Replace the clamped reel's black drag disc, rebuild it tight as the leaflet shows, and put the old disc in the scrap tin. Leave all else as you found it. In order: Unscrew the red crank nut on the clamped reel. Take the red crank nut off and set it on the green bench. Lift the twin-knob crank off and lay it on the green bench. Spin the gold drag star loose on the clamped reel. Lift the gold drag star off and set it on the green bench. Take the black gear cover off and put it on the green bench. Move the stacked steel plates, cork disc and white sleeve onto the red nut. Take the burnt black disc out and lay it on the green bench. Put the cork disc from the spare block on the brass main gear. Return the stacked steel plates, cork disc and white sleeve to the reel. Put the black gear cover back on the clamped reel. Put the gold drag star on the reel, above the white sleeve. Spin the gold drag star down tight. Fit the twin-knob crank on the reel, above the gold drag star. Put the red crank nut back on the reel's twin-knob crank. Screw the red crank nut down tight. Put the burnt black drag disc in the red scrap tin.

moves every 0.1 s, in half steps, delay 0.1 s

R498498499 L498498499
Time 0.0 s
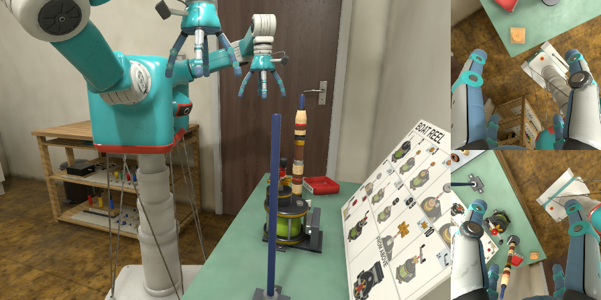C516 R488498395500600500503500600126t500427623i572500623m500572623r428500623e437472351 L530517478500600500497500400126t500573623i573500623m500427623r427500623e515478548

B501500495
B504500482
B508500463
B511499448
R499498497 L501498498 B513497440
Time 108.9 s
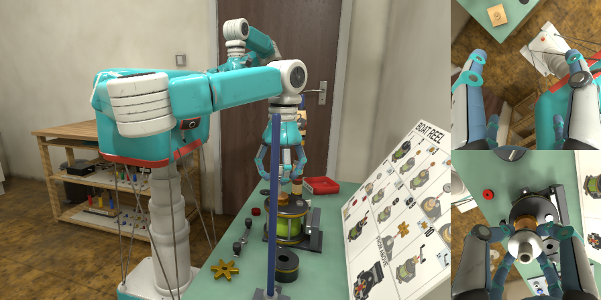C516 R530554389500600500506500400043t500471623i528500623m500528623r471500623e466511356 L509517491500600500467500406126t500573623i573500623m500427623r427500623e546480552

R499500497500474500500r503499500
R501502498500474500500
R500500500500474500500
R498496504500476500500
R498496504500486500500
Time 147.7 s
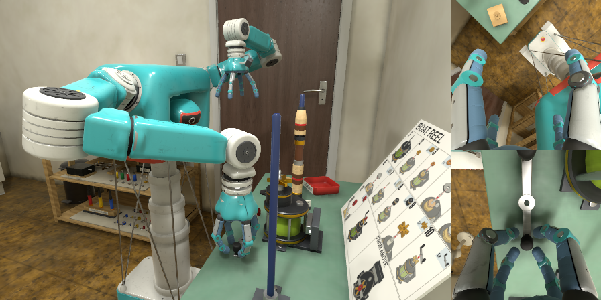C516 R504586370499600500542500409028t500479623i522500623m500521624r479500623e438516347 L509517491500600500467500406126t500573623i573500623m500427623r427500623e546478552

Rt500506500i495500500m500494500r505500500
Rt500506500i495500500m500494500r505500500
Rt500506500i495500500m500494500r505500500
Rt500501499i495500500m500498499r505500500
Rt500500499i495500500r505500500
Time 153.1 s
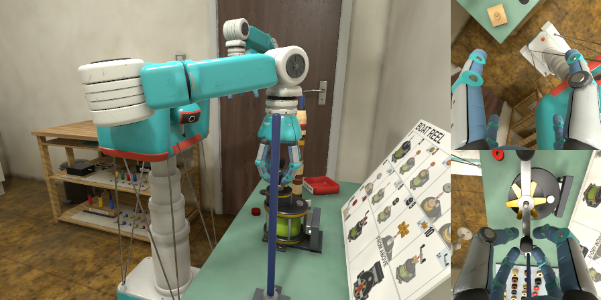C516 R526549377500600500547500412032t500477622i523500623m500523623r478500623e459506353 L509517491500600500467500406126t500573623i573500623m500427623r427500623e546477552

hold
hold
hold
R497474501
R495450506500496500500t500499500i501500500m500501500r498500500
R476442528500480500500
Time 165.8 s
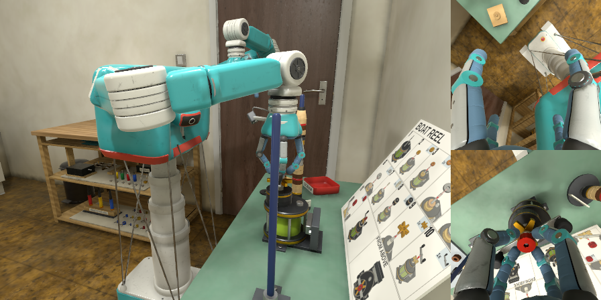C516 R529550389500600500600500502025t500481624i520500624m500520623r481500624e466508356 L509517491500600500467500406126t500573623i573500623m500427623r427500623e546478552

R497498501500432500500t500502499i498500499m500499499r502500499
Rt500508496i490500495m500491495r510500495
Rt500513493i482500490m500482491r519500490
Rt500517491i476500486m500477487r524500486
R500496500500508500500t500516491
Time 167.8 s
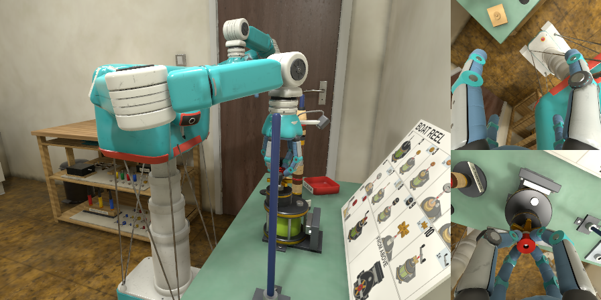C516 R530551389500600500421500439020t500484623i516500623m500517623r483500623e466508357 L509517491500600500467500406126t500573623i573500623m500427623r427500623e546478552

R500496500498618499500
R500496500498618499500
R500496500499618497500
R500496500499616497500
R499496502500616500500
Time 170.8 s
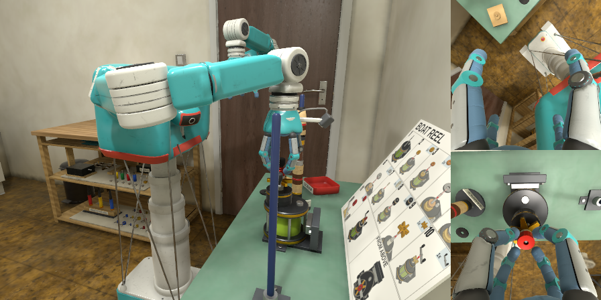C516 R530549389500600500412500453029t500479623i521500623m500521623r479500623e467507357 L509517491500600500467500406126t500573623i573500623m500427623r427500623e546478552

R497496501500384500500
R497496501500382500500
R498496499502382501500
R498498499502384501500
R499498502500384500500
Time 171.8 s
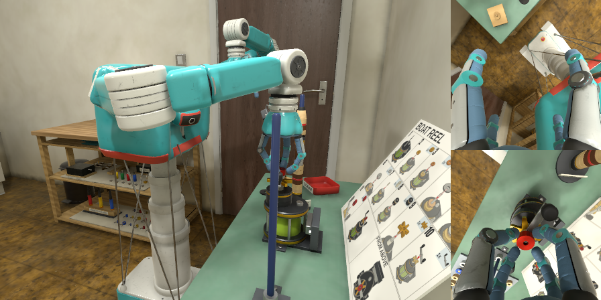C516 R530550389500600500591500459029t500479623i521500623m500521623r479500623e466508357 L509517491500600500467500406126t500573623i573500623m500427623r427500623e546478552

R497502501501384503500t500506500i494500500m500496500r505500500
R499498502502390501500r505500500
R499498502500432500500t500500499i499500499m500496500r505500500
R498498499500476500500t500505497i493500497m500495498r506500497
R500498500500496500500t500511495i485500493m500487494r514500493
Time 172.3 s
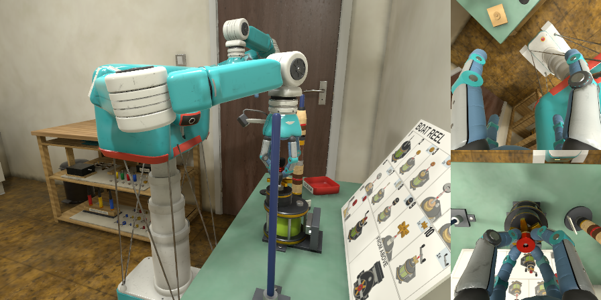C516 R529550389500600500591500541023t500482624i518500624m500518623r482500624e466509357 L509517491500600500467500406126t500573623i573500623m500427623r427500623e546478552

Rt500516492i479500488m500481489r520500488
Rm500482490
Rt500515492i478500488m500481489r520500489
Rt500516492i478500487m500480489r521500488
Ri477500487
hold
Rt500516491
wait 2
R502496501500548500500
R502496501498598499500
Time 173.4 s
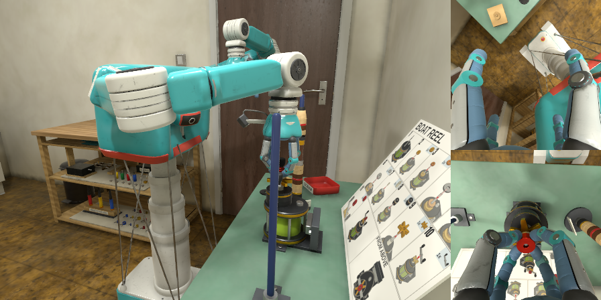C516 R529551389500600500593500537020t500484623i517500623m500517622r484500623e466509357 L509517491500600500467500406126t500573623i573500623m500427623r427500623e546478552

R502496501499616497500
R502496501499618497500
R502496501499620497500
R502496501498620499500
R502496501498618499500
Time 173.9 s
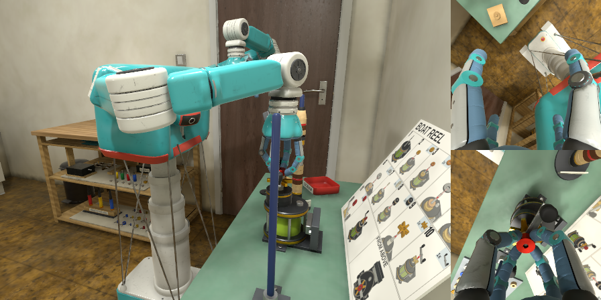C516 R530551389500600500576500435020t500484623i516500623m500517622r483500623e466509357 L509517491500600500467500406126t500573623i573500623m500427623r427500623e546478552

R502496501499618497500
R502496501499620497500
R500496500499618497500
R502496501498620499500
R502496501498620499500t500516492i478499488m500479488r522499487
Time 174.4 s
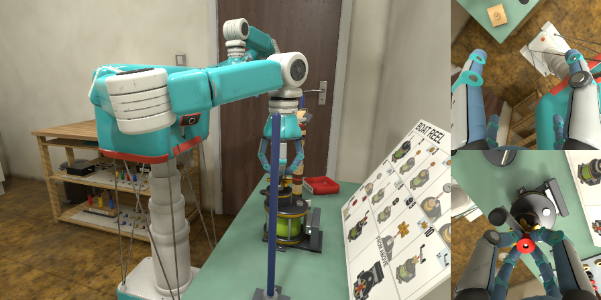C516 R530551389500600500476500403020t500484623i516500623m500517622r483500623e466509357 L509517491500600500467500406126t500573623i573500623m500427623r427500623e546478552

R500496500498618499500
R500496500499618497500
R502496501499618497500
R502496501498616499500e502492501
R502496501498616499500
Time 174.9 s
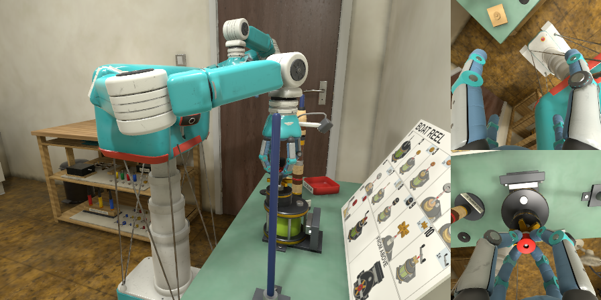C516 R530551389500600500402500479019t500484623i517500623m500517622r483500623e466510357 L509517491500600500467500406126t500573623i573500623m500427623r427500623e546478552

R502496501498618499500
R502496501498618499500
R502496501498618499500
R502496501499618497500
R502496501499616497500
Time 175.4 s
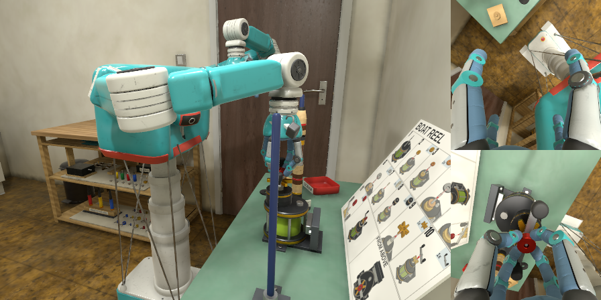C516 R530551389500600500438500579020t500484623i517500623m500517623r484500622e467509357 L509517491500600500467500406126t500573623i573500623m500427623r427500623e546478552

R502496501500616500500
R502496501500618500500t500512494i482499490m500483491r516499491
R501496503499620497500t500504498i494500497m500494497r506500497
R501496503499610497500t500499500i501500500m500501500r499500500
R502496501500570500500t500498500i502500500m500502500r498500500
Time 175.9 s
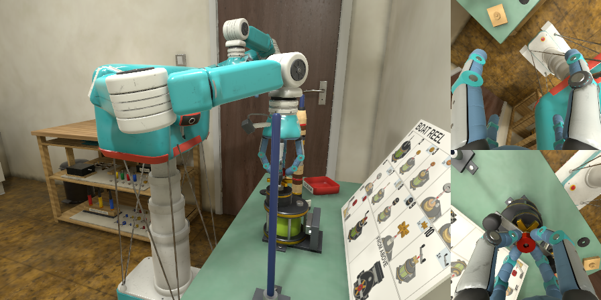C516 R530551389500600500543500591021t500483623i518500623m500517623r483500623e466509357 L509517491500600500467500406126t500573623i573500623m500427623r427500623e546478552

R502496501500524500500t500498500i503500500m500504500r497500500
Rm500503500
Rt500499499m500501500
R497496501500492500500
R497494501500450500500
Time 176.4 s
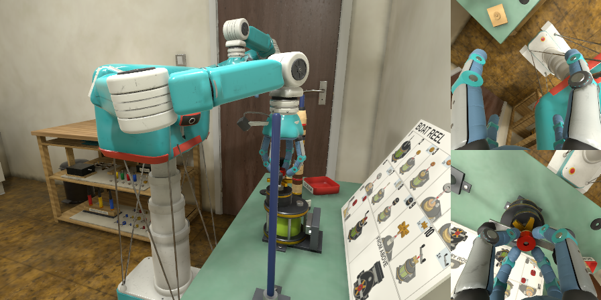C516 R530551389500600500559500581028t500480623i521500624m500521623r480500623e467509357 L509517491500600500467500406126t500573623i573500623m500427623r427500623e546478552

R497490501500406500500
R499488502502388501500
R500488500502384501500
R498492499500382500500
R497496501500382500500
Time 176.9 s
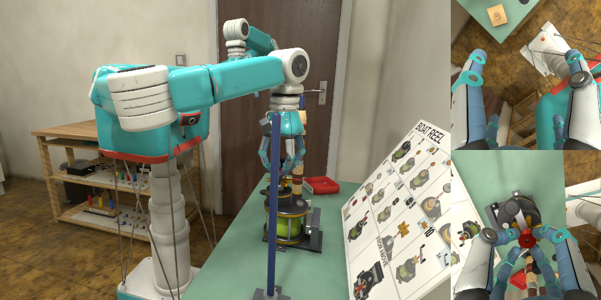C516 R530549389500600500472500596027t500479623i522500624m500520623r480500623e467508357 L509517491500600500467500406126t500573623i573500623m500427623r427500623e546478552

R497496501500384500500
R497496501502384501500m500501500r499500500
R498496499502382501500
R500498500500384500500
R499498502500384500500
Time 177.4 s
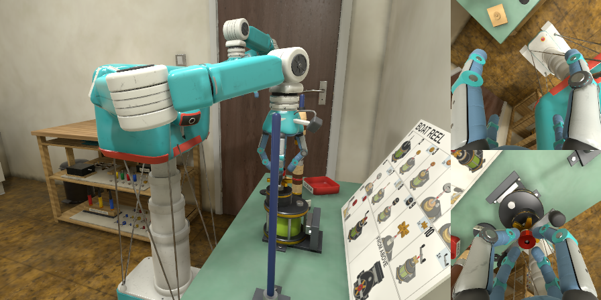C516 R530549389500600500401500517028t500479623i522500624m500521623r479500623e467508357 L509517491500600500467500406126t500573623i573500623m500427623r427500623e546478552

R497498501500384500500
R497498501502382501500
R497496501502382501500
R497496501500382500500
R498496499500382500500
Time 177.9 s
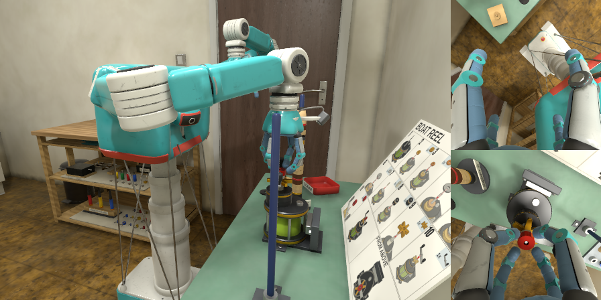C516 R530549389500600500441500419028t500479623i522500624m500521623r479500623e467508357 L509517491500600500467500406126t500573623i573500623m500427623r427500623e546478552

R498498499502384501500
R500498500502384501500
R499498502500384500500
R497498501500384500500
R497500501500384500500
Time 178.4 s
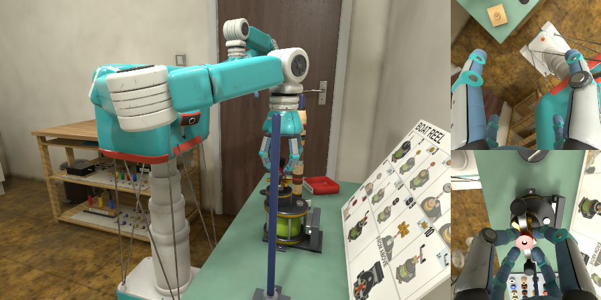C516 R530549389500600500546500411028t500479623i522500624m500521623r479500623e467508357 L509517491500600500467500406126t500573623i573500623m500427623r427500623e546478552

R498504499501382503500
R498506499501382503500
R499506502502384501500t500503500i495500499m500497500r503500500
R497502501500384500500t500504500i494500499m500496500r504500500
R497500501500390500500t500500501r504500500
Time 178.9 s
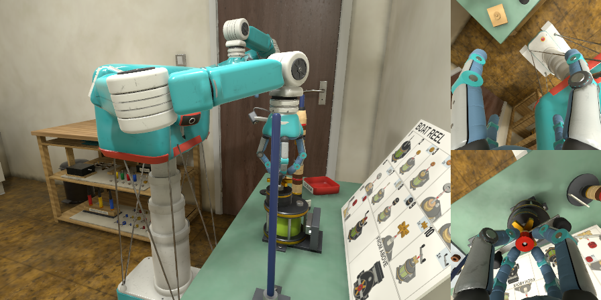C516 R530551389500600500600500502026t500480623i520500623m500520623r480500623e467509357 L509517491500600500467500406126t500573623i573500623m500427623r427500623e546478552

R500498500500432500500t500498500m500496500r504500500
R500498500500476500500i501500500m500496501r499500500
Rr499500500
Rt500504499i495500498m500497498r505500498
Rt500510496i485500494m500488493r514500494
Rt500516493i478500489m500481488r522500489
Rt500511495i483500492m500485492r516500492
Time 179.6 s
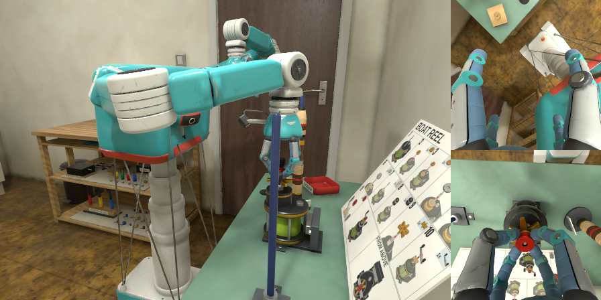C516 R530551389500600500591500542021t500481623i517500623m500516623r483500623e467509357 L509517491500600500467500406126t500573623i573500623m500427623r427500623e546478552

R496498500
hold
Rt500511495i482500491m500485492r516500492
Rt500513494i480500489m500483491r518500490
Rt500514493i478500488m500481489r521500489
R496496500500526500500t500515492i477500486m500480488r522500487
R496496500500574500500i477500487
R496498500500606500500
R496496500498618499500
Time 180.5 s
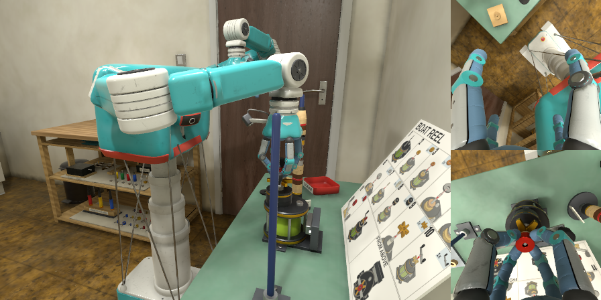C516 R530551389500600500600500507020t500482622i517500623m500515622r484500623e467509357 L509518491500600500467500406126t500573623i573500623m500427623r427500623e546478552

R496496500498618499500
R495496502499618497500
R496496503499618497500
R496496503500618500500
R496496503500618500500
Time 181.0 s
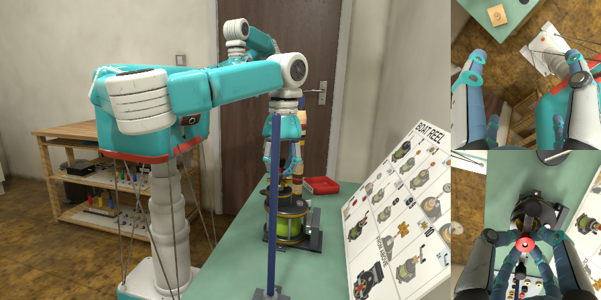C516 R530551389500600500551500414020t500482622i517500623m500515622r484500622e466509357 L509517491500600500467500406126t500573623i573500623m500427623r427500623e546478552

R498496504499618497500
R498496504499620497500
R498496504498618499500
R500496504498618499500
R501496503499618497500i477501486m500481489r522501487
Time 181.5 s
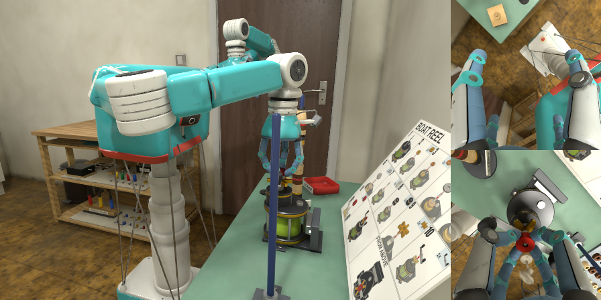C516 R529551389499600500445499417020t500482622i517500623m500515622r484500622e466510357 L509517491500600500467500406126t500573623i573500623m500427623r427500623e546478552

R501496503499618497500i477501486r522501487
R501496503498618499500i477501486r522501487
R501496503498616499500i477501486r522501487
R502496501499618497500i477501486r522501487e500494500
R500496500499618497500i477502486r522502487
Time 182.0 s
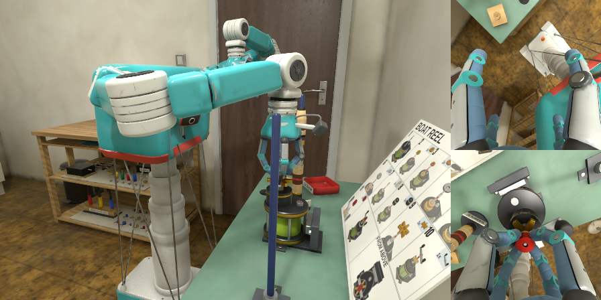C516 R529551389500600500401500512020t500482622i517500623m500515622r484500622e466510357 L509517491500600500467500406126t500573623i573500623m500427623r427500623e546478552

R500496500498618499500i477502486r522502487
R501496498498618499500i477502486r522502487
R501496498498618499500i477502486r522502487
R499496497498618499500i477502486r522502487
R499496497498618499500i477502486r522502487
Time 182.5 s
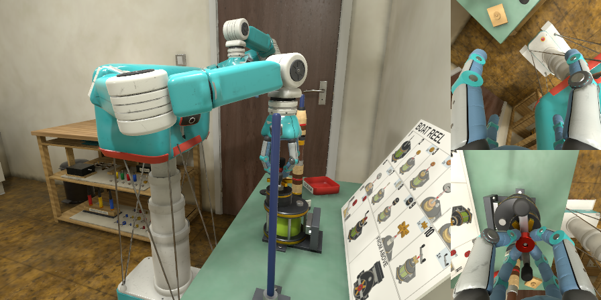C516 R529551389500600500468500595020t500482622i517500623m500515622r484500622e466510357 L509517491500600500467500406126t500573623i573500623m500427623r427500623e546478552

R499496497498616499500t500508496i488501494m500490495r512501494
R496496498498616499500t500499500i499500500m500499500r501500500
R496496498500590500500t500498500i501500500m500501500r499500500
R496496498500544500500i502500500m500501500r499500500
hold
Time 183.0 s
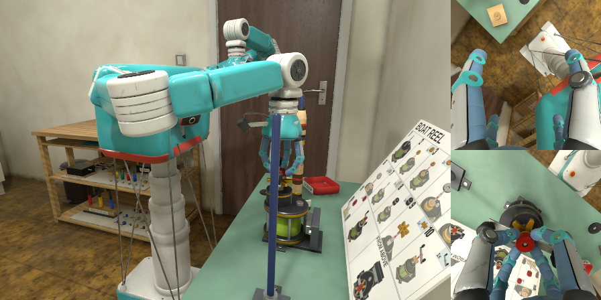C516 R530551389500600500558500581024t500480623i519500623m500517623r482500623e467510357 L509517491500600500467500406126t500573623i573500623m500427623r427500623e546478552

Rm500500499
Rt500501500r501500499
R497496501500474500500m500499499
R497492501500428500500
R497488501502398501500m500498499
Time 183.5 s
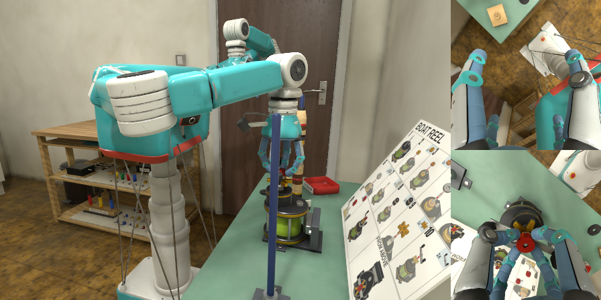C516 R529551389500600500546500589025t500480622i519500623m500519623r481500623e466510357 L509517491500600500467500406126t500573623i573500623m500427623r427500623e546478552

R498488499502390501500
R498490499500388500500r502500499
R497492501500386500500
R497496501502386501500
R498498499502388501500m500499500
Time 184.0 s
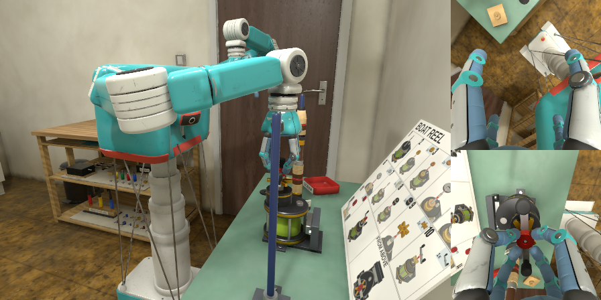C516 R529549389500600500446500584024t500480622i519500623m500517622r482500622e466509357 L509517491500600500467500406126t500573623i573500623m500427623r427500623e546478552

R498498499500390500500r501500500
R498498499500388500500m500500501
R497498501502388501500
R497498501502386501500
R500498500500386500500
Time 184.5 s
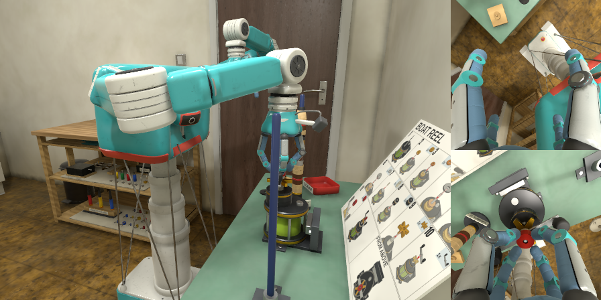C516 R529549389500600500400500493024t500480622i519500623m500518623r482500622e466509357 L509517491500600500467500406126t500573623i573500623m500427623r427500623e546478552

R500496500500388500500
R497496501502388501500m500500499r500500501
R497498501502388501500
R498498499500390500500r499500500
R499498502500388500500
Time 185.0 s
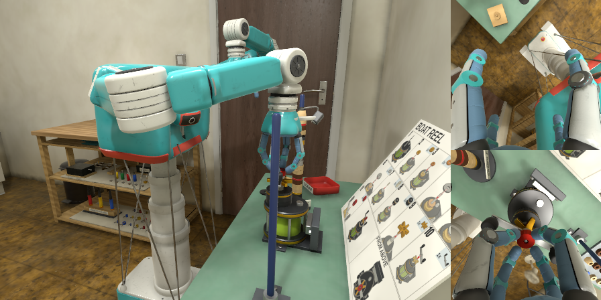C516 R529549389500600500458500409024t500480622i520500623m500518622r482500623e466509357 L509517491500600500467500406126t500573623i573500623m500427623r427500623e546478552

R499496502502386501500
R497496501502388501500i499500500
R498500499500386500500m500499500
R498504499500388500500
R497506501501388503500
